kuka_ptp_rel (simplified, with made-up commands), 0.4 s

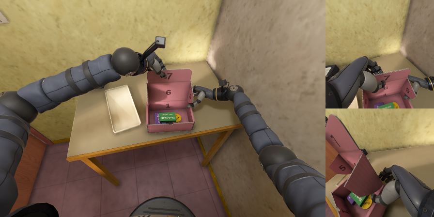R joints 40 19 -27 54 95 -66 -13, 610 -83 878, -37 76 -53, 90 43 0, 52, tips 18 14 124, 21 80 125, 4 81 125, -13 81 122, -28 83 110. L joints 68 35 -68 110 36 -68 97, 595 29 1063, 19 -54 -82, -97 -23 -7, 18, tips 15 -30 125, 21 -63 125, 4 -63 125, -12 -64 121, -27 -65 109. Torso joints 738. Base. Head 3 52. Camera 124 4 1442, 61 4 -79, 6 -100 0

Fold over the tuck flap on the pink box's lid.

R: PTP_REL {A1 0.03, A2 0.00, A3 0.04, A4 -0.14, A5 0.06, A6 -0.06, A7 -0.11}
R: GRIP(52.5)
R: SET_thumb({thumb_x -1.5, thumb_y -0.9, thumb_z 0.0})
L: PTP_REL {A1 0.02, A2 -0.12, A3 -0.02, A4 -0.08, A5 -0.03, A6 -0.05, A7 0.00}
L: GRIP(8.0)
L: SET_thumb({thumb_x -0.1, thumb_y -6.2, thumb_z 0.0})
L: SET_index({index_x 0.2, index_y 5.7, index_z 0.2})
L: SET_middle({middle_x 0.0, middle_y 4.7, middle_z -0.6})
L: SET_ring({ring_x 0.0, ring_y 3.9, ring_z 0.0})
L: SET_little({little_x 0.0, little_y 3.9, little_z 0.0})
